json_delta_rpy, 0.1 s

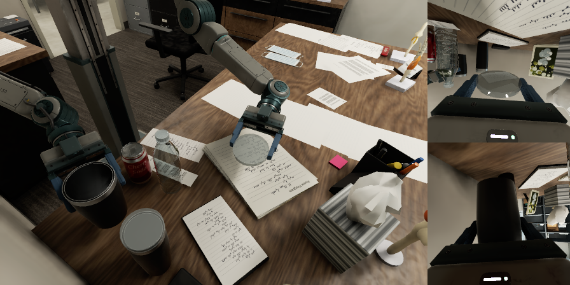R 448 -421 162, 88 -33 -34, 35 94 1, 90. L 655 -117 137, 10 -98 -20, 100 10 0, 91. Camera 772 -517 566, -35 61 -72, 85 52 2

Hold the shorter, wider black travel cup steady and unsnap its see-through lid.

{"right": {"position": {"x": 4.2, "y": -8.7, "z": -13.1}, "rotation": {"roll": -0.2, "pitch": 0.0, "yaw": -1.7}, "grip": 0.64}, "left": {"position": {"x": 0.2, "y": -0.3, "z": 0.1}, "grip": 0.64}}
